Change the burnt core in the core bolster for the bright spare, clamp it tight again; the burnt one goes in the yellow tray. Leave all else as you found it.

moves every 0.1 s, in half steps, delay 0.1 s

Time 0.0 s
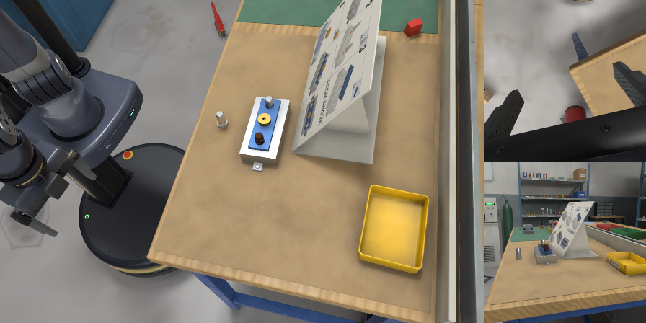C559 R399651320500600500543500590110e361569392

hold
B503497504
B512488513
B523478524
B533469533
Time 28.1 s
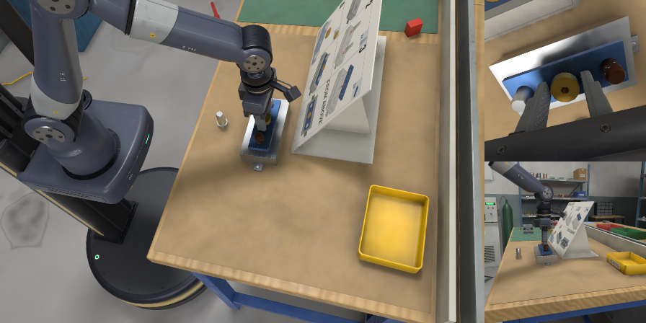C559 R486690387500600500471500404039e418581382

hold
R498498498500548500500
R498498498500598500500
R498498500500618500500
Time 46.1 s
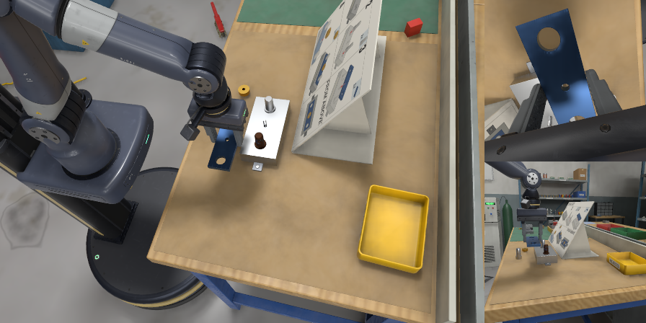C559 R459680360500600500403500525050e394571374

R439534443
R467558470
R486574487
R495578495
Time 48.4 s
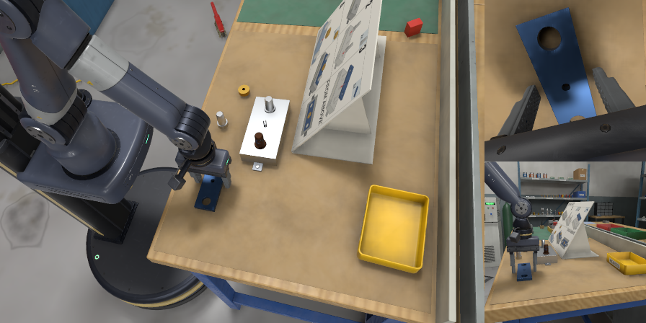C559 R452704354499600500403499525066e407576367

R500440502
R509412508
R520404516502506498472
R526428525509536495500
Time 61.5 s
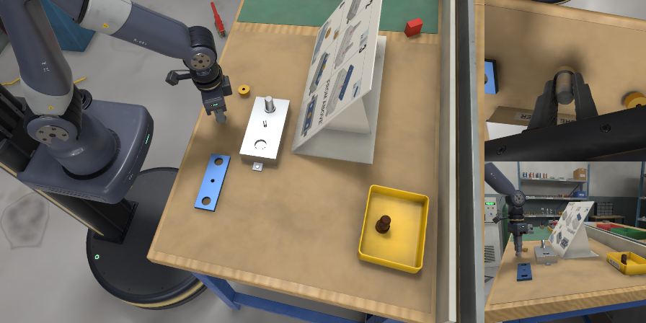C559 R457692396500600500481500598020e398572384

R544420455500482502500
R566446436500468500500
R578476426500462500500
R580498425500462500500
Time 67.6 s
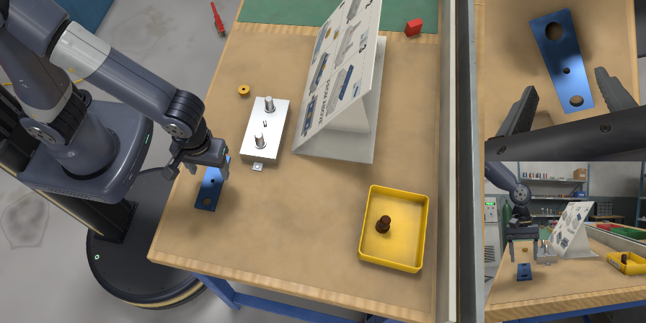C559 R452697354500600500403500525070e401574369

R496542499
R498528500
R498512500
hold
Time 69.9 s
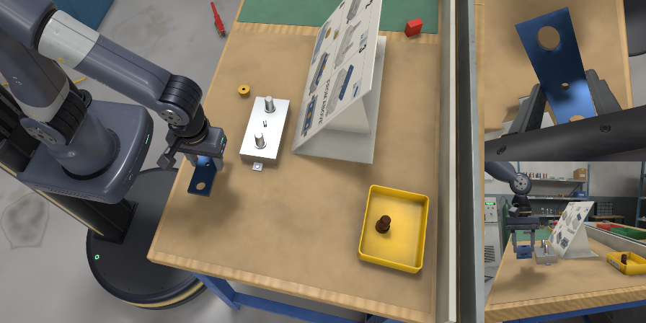C559 R456682358500600500403500526050e392570374

R591480583
R595492587
R593498587
R587500584
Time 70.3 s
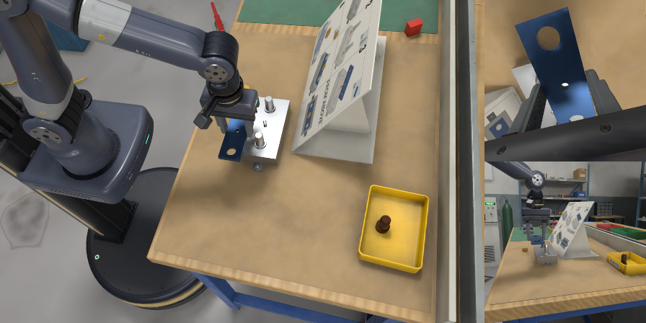C559 R478680379499600500403500525050e405575378

R562512562
R539524535
R518516513
hold
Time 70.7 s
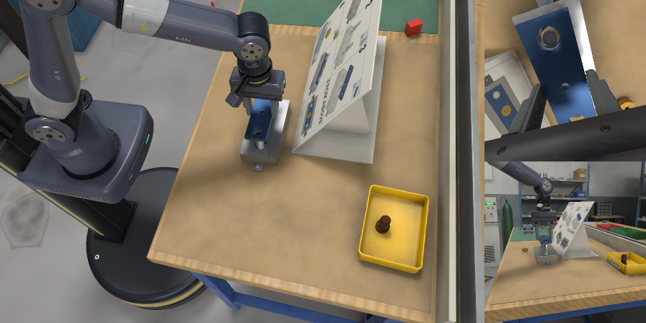C559 R486684387500600500403500525050e415580382

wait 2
R498496500
hold
R496496499
hold
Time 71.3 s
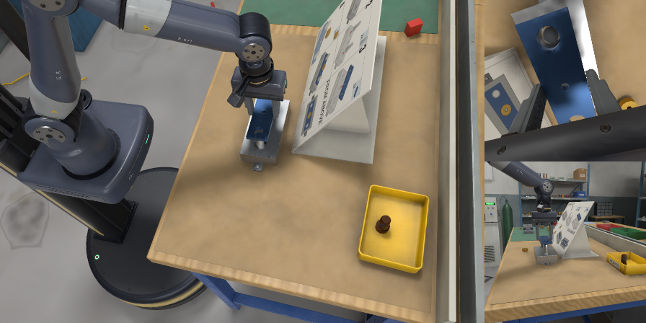C559 R486684387500600500403500525050e415580382

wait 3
R498498500
R498502498
R498504498
R498506500
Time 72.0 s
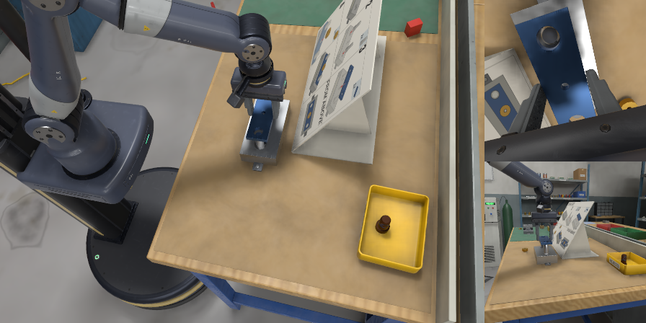C559 R486685387500600500403500525050e415580382

R498506500
R498506500
R496506497
R496506497
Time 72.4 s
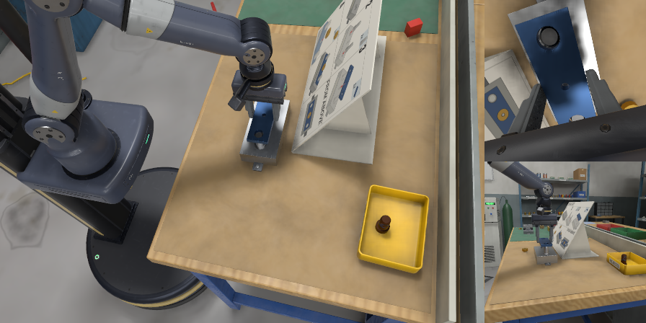C559 R486687387500600500403500525050e416581382

R498504500
R498504500
R498506500
R498506498
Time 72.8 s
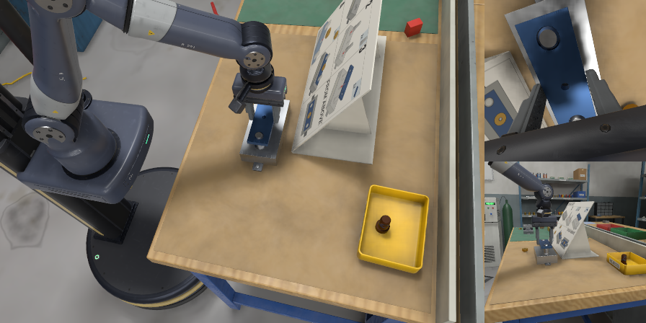C559 R486689387500600500403500525050e417581382

R498506500
R498506500
R498506500
R498504498
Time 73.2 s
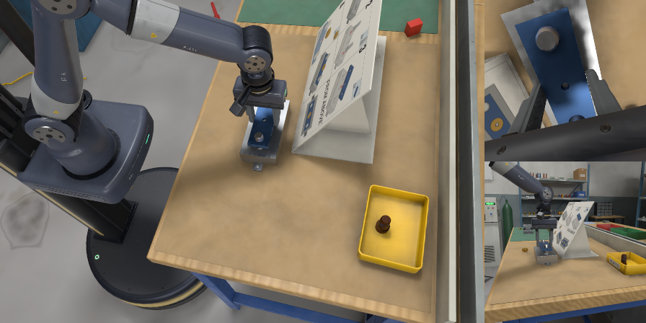C559 R486692387500600500403500525050e418582382

R498504498
R498506500
R498506500
R498504500
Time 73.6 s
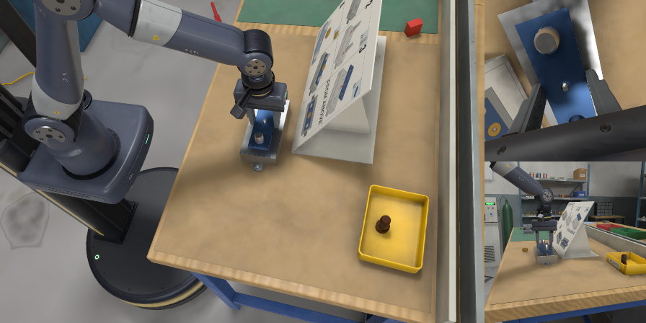C559 R486694387500600500403500525050e420583382

hold
hold
R498500500500500500514
hold
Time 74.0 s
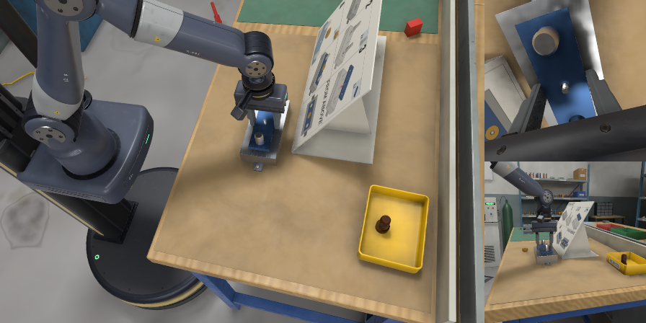C559 R486694387500600500403500525050e420583382

hold
hold
R496494497
R496474497
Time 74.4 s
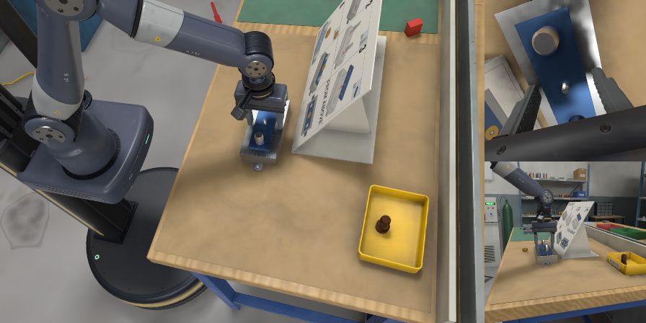C559 R486694387500600500403500525064e420583382

R498454502500498500484
R491442515500484500500
R484442532500468500500
R477466553500444500500
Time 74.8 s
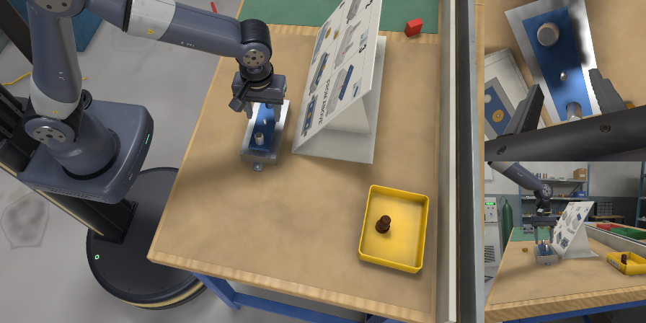C559 R485685389500600500401500517048e413579383

R471488572500424500500
R466498579500418500500
R466498579500416500500
R469500574502416500500
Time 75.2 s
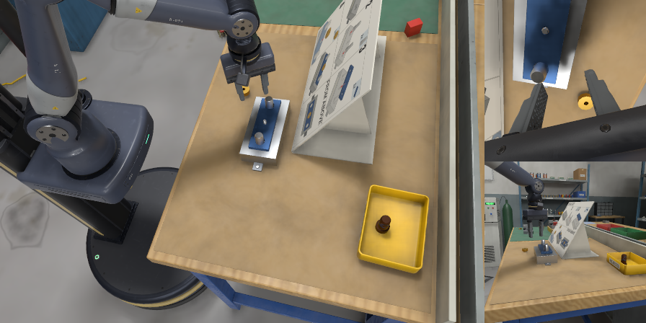C559 R477682407500600499411500454048e408577389

R472506568502418502500
R474522556500436502500
R480540545500458500500
R487546528502478500500
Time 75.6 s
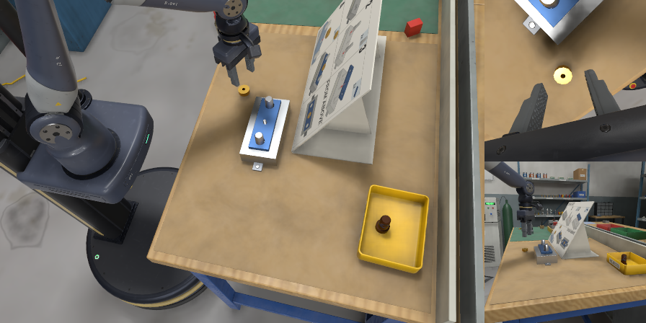C559 R472685419500600499441499420048e409578395

R494542509502494500500
R496526499
hold
hold
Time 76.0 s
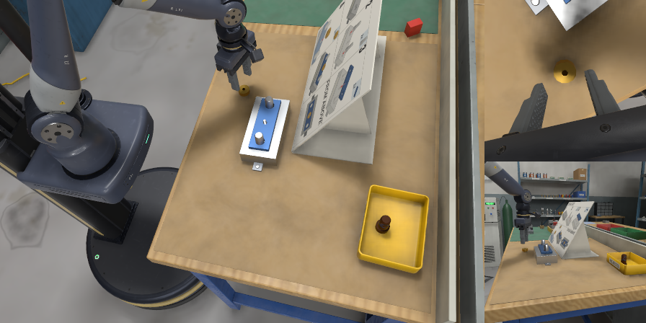C559 R471693421500600500446500416048e412580397

hold
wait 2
R498504500500484500500
R498514500500470500500
R498526500500466500500
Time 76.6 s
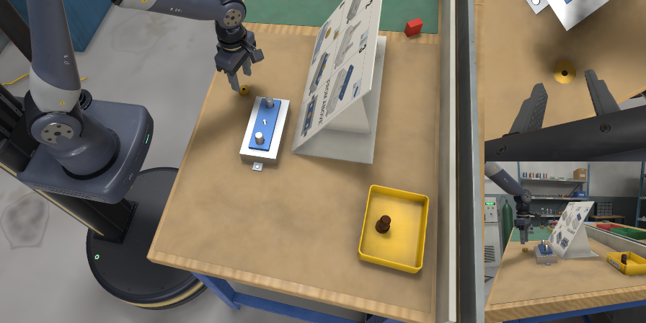C559 R471694422499600500455499410048e412580397

R498534500500468498500
R496536499500480498500
R496534497
R498522498
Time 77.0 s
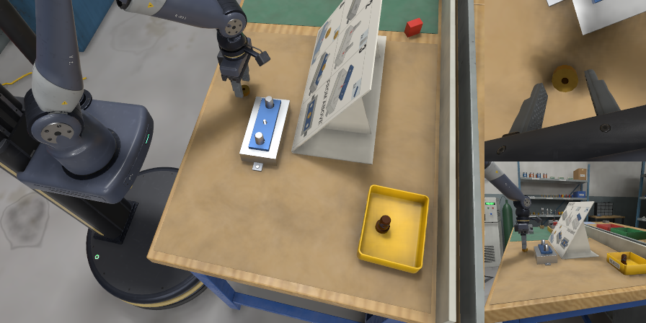C559 R471701422500600500470500405048e416583399

R500512498
hold
hold
R498498500500500500460
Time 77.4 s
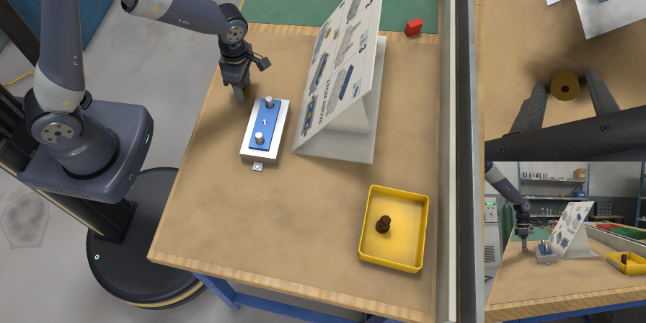C559 R471704422500600500470500405048e417584399

R498498500500500500460
R498498498500500500460
R498498498502500500463
hold
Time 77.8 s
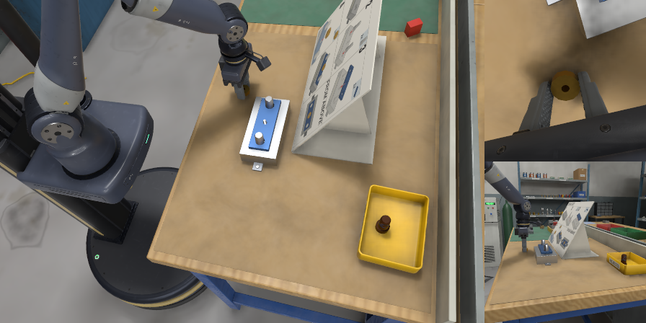C559 R471704422500600500470500405031e417584399

R498498498500500500500
hold
hold
R498474500
R498444498
